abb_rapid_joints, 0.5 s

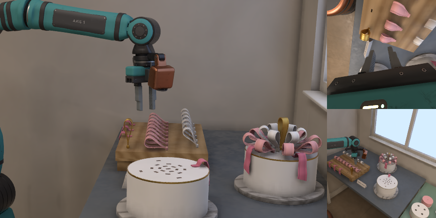R joints 34 -5 101 -4 80 43, 517 -324 200, 2 -9 -100, 97 24 0, 33. Base. Camera 38 -1865 521, 32 93 -20, 95 -32 3
MoveAbsJ [33.9,-5.2,101.1,-3.7,80.1,42.6], vmax, fine, tool0;
g_MoveTo 33.2;
Set_base [0.0,0.0,0.0];

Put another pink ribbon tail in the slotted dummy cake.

MoveAbsJ [21.0,-13.4,113.5,-0.8,76.2,9.0], vmax, fine, tool0;
Set_base [0.1,0.0,0.0];
